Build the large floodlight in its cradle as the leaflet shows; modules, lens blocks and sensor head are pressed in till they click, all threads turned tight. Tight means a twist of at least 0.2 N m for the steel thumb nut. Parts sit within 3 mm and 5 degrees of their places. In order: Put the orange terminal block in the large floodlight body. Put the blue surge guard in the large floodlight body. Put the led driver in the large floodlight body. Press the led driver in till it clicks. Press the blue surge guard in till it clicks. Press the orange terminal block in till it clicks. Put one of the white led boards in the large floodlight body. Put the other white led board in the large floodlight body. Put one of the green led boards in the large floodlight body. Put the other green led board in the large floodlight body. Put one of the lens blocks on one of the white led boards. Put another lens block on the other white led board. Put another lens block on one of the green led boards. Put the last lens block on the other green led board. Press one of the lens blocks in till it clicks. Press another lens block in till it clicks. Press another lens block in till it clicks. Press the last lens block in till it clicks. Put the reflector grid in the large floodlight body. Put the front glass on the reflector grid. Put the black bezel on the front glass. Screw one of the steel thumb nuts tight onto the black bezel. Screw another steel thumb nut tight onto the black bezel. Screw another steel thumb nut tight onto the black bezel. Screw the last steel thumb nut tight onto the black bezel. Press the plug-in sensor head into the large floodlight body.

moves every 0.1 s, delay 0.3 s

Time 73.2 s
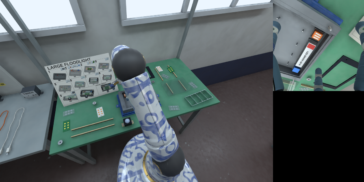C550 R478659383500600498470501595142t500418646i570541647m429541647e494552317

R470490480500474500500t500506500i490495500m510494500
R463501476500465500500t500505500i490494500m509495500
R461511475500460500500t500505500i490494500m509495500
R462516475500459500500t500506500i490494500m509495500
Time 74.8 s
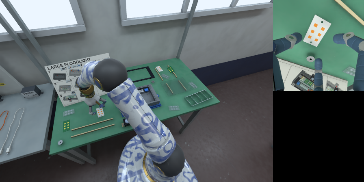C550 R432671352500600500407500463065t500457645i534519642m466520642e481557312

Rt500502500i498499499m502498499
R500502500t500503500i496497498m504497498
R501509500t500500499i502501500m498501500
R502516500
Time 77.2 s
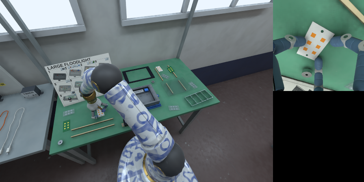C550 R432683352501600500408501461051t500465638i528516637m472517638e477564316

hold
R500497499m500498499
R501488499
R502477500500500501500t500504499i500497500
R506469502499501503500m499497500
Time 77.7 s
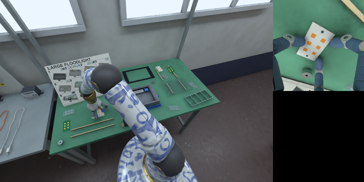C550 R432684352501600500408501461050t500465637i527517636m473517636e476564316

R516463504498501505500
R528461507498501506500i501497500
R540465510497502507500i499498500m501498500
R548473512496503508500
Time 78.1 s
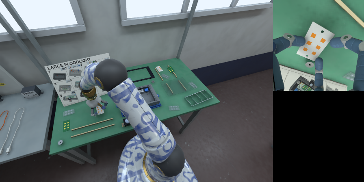C550 R434673352498600499407498462050t500464637i527517636m473517636e481558314

R553480514496503509500
R556485514496502509500e540486499
R556490514496502509500
R555496514496502508500
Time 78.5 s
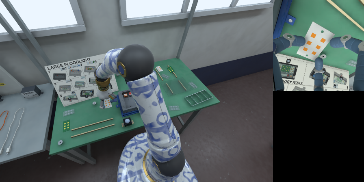C550 R452659357486599496407486466050t500464637i527517637m473517637e499547312

R549507513496502507500
R539518511497501506500
R525525507498501504500
R512528503498501502500
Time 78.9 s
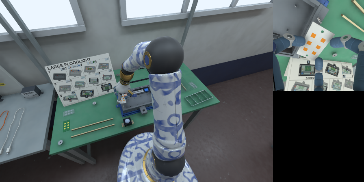C550 R475656363473596491409471470050t500465637i527517637m473517637e516542312

R504524500
R501517500500500501500
R501509499
hold
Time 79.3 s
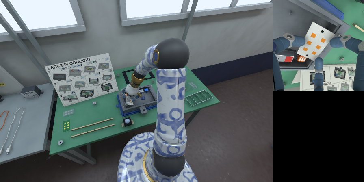C550 R484667365467594488411465472050t500465637i527517637m473517637e524547321

hold
hold
R499500501
R498501502
R499503501500500501500
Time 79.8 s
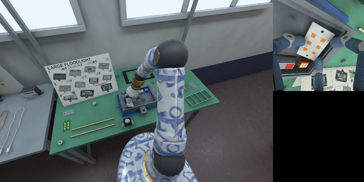C550 R484670365466593488411464472050t500465637i527517637m473517637e525549324

R500505500
R500504500
R500502500
hold
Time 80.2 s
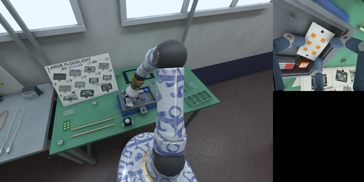C550 R484671366466593488411464472050t500465637i527517637m473517637e525550325

hold
Rt500503499i499499499m501498499
Rt500501500m500499500
Rt500500501i500500501m500500501
Rt500499501i501501502m499501502
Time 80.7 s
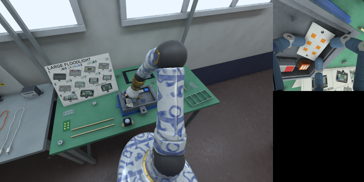C550 R484672366465593488411463472050t500465637i527516637m473517637e525550325

Rt500498502i502501503m498501503
Ri501501501m499501501
Rt500499501
hold
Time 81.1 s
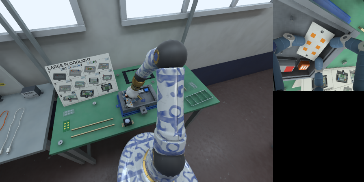C550 R484672366465593488411463472051t500464638i527517637m472517638e525550325

R500499500t500498501
R500497500t500497501
R499494500
R499489500
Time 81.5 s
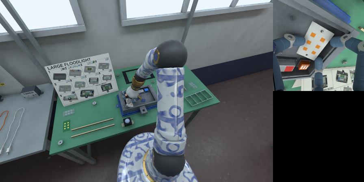C550 R484672366465593488411463472052t500464639i528517638m472517639e525550325

R500484500t500501500i502501500m498501500
R500477500i503501500m497501500
R500469500t500501499i504501500
R500476499m498500500
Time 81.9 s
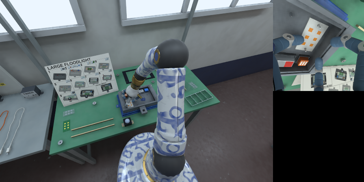C550 R484668366465593488411463472054t500461640i528517638m471518639e525549324

R500490500500500500500
R500498501m499500500
hold
hold
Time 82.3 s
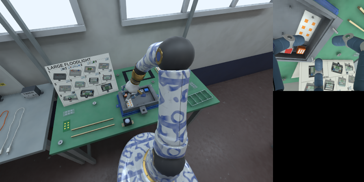C550 R484658366466593489411464472058t500463639i531518638m469518639e525544317

R500497500
R500490500e497490499
R500481500e497481499
R500476500e499477499
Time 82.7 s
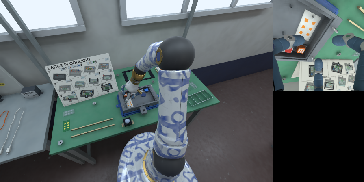C550 R484658366466593488411464472058t500463639i532519638m468518639e525544317

R500476500e501478498
R500478500e501479499
R500480500e500480500
R500485500e500482503
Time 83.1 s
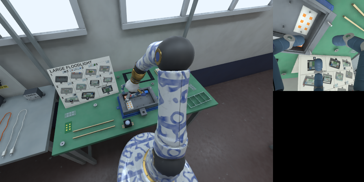C550 R484657366466593488411464472058t500463639i532519638m468518639e524544316

R500493500e500488504
hold
hold
hold
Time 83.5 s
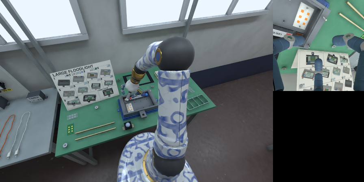C550 R484658366466593488411464472058t500463639i532519638m468518639e524544316

hold
hold
B504495500
B510486500
B518475500
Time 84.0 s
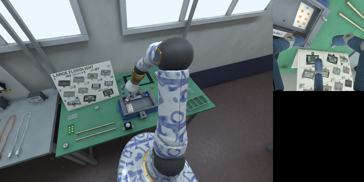C550 R484658366466593488411464472058t500463639i532519638m468518639e524544317

R502500501 B525465501
B530457501
B533453501
B536450501
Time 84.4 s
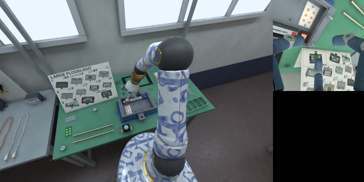C550 R484658366466593489411464472058t500463639i532519638m468518639e524544317

B536450501
B534452501
B531457501
B526465500
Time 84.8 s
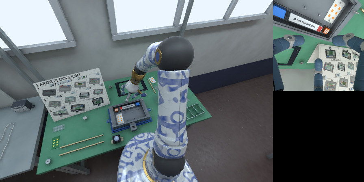C550 R484658366466593489411464472058t500463639i532519638m468518639e524544317

B519473500
B512483500
hold
hold
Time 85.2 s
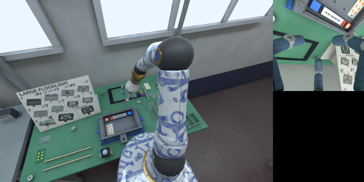C550 R484658365466593488411464472058t500463639i532519638m468518639e524544316

hold
hold
hold
hold
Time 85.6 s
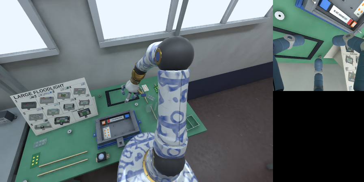C550 R484658366466593488411464472058t500463639i532519638m468518639e524544317

R501500501i501500501
R504503506t500499502i502501503m498501502
R508507513500500499500
R513512522501500497500t500499502
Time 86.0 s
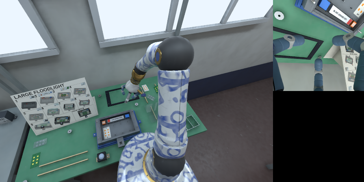C550 R484658366466593488411464472058t500463639i532519638m468518639e524544317

R517516529502500496500
R521520537502499494500
R525522543503499492500
R525524545504499490500
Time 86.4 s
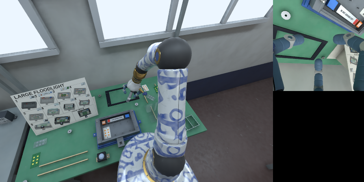C550 R487661371467594489410466472062t500461641i534520641m466520641e525547321

R526524546505499489500
R526524546505499489500
R526524546505499490500
R524522543504499491500
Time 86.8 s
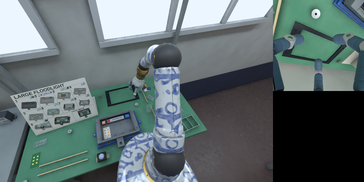C550 R498671389478597491408476469062t500461641i534520641m466520641e523558333

R521520539504499492500
R518517533504499494500
R515514527503500495500
R511511520502500497500
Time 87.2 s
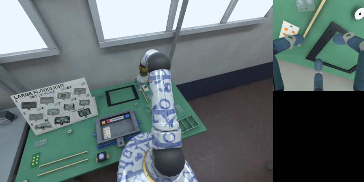C550 R509681409492600496406491467062t500461641i534520641m466520641e521573344

R508508514
R505503507501500499500
hold
R499500500
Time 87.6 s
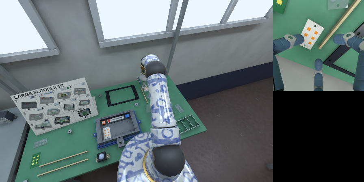C550 R516688421499600499406499466062t500461641i534520641m466520641e521586350

hold
Rt500501498i499499498m501499499
R501499500502497501500
R502498499505492502500i499500499
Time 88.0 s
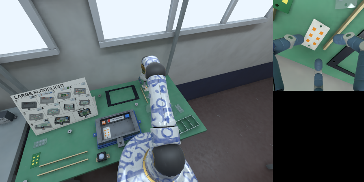C550 R517689423500600500406500466062t500461641i534520641m466520641e521589351

R503497499509488502500
R504496499512484502500
R505497498514482502500
R504498498515481501500
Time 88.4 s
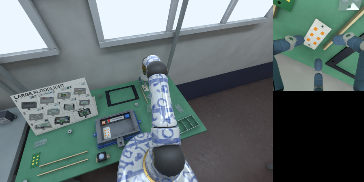C550 R518689423498600505409500459060t500462639i533519640m467519640e522586350

R503497498514483500500
R503497498512486500500
R503498499509489500500
R502499499506492500500
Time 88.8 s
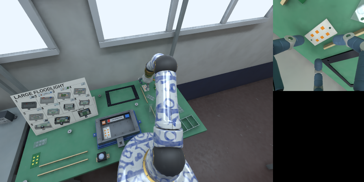C550 R519688423492597525423510437060t500462639i533519640m467519640e529576346

R501499499503496500500
hold
hold
hold
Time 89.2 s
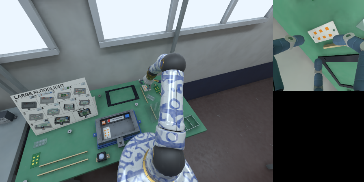C550 R520687423487593535433518428060t500462639i533519640m467519640e535572343

R499507500
R499514500
R499518500
R499519500
R499515500
